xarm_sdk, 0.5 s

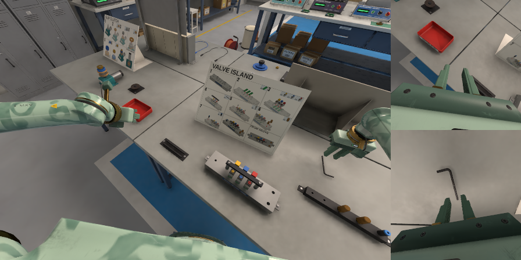R 515 -507 57, 0 0 -100, 26 97 0, 24. L 502 320 177, 64 1 -77, 0 -100 -1, 30. Base. Camera 136 11 601, 61 9 -78, 15 -99 0
right.set_servo_cartesian([515.1, -506.8, 57.4, 180.0, 0.3, 165.1])
right.set_gripper_position(188)
left.set_servo_cartesian([502.1, 320.1, 176.6, -179.5, -40.1, -0.2])
left.set_gripper_position(235)
base.move(0.0, 0.0, 0.0)

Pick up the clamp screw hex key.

right.set_servo_cartesian([518.6, -508.1, 39.6, 180.0, 0.2, 165.6])
left.set_servo_cartesian([502.2, 320.2, 176.4, -179.6, -40.1, -0.2])
base.move(0.1, -0.3, 0.0)
